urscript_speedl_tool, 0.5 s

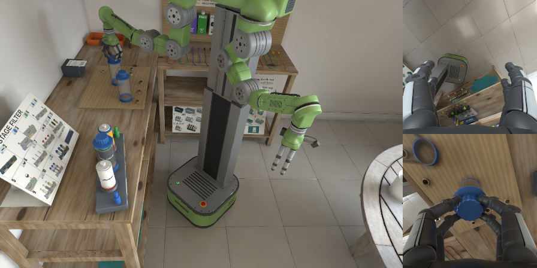R -485 775 1479, 0 100 -1, -93 0 38, 30, tips 18 -23 146, 18 23 146, -18 24 146, -18 -24 146. L 390 742 685, 0 100 0, -52 0 -85, 126, tips 18 74 147, 18 -74 147, -18 -74 147, -18 74 147. Base. Camera 965, 5 68 73, 100 -8 0

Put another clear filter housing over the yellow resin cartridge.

speedl(in_tool([0.025, -0.005, -0.035, 0.00, -0.01, -0.18]), a=5) # right
rq_move(228) # right
set_thumb([0.000, 0.005, -0.001]) # right
set_index([0.000, -0.004, -0.001]) # right
set_middle([0.000, -0.004, 0.000]) # right
set_ring([0.000, 0.005, -0.003]) # right
speedl(in_tool([-0.001, 0.000, 0.000, 0.00, 0.00, 0.00]), a=5) # left
rq_move(0) # left
set_thumb([0.000, 0.000, 0.000]) # left
set_index([0.000, 0.000, 0.000]) # left
set_middle([0.000, 0.000, 0.000]) # left
set_ring([0.000, 0.000, 0.000]) # left
set_base([0.000, 0.000, 0.000])
